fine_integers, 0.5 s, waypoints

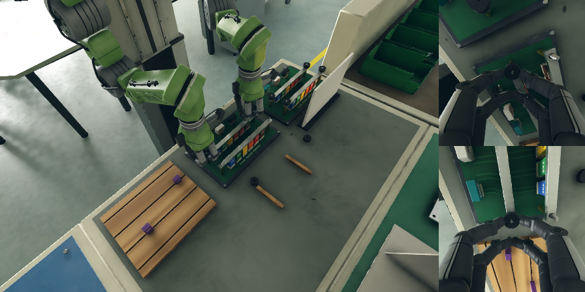R 350 -182 930, 0 0 -100, 99 -12 0, 17, tips 17 -16 146, 18 17 147, -18 5 142, -18 -5 142. L 345 32 930, 0 -1 -100, 90 -43 0, 17, tips 19 16 147, 18 -17 147, -18 -4 143, -18 7 143. Base. Camera 661 -378 1492, -43 37 -82, 73 68 -7
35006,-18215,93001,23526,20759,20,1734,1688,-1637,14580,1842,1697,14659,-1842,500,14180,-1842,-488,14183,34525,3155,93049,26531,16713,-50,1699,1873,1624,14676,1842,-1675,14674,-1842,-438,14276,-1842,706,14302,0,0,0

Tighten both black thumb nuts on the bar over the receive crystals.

34869,-18069,93001,24223,19921,-33,48,1832,884,13278,1642,-2135,12357,-1842,-1877,12734,-1842,1888,12736,34692,3416,93043,26559,16752,34,236,1779,582,14267,2042,-176,14073,-1842,60,13976,-1842,119,14011,-33,9,1
